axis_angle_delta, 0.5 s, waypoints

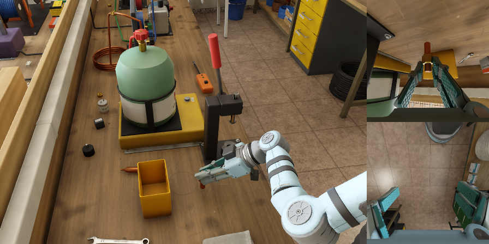R 553 -211 226, 0 0 -100, 0 100 0, 120. L 329 584 94, 26 72 -65, -94 35 1, 21. Camera -258 717 804, 76 -9 -65, -14 -99 -2

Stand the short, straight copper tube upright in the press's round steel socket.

right position: 0.0 -0.1 0.0; rotation: 0.98 -0.21 -0.04 0.1
left position: 11.4 -14.5 3.5; rotation: 0.01 0.05 -1.00 14.2; gripper: 0.0
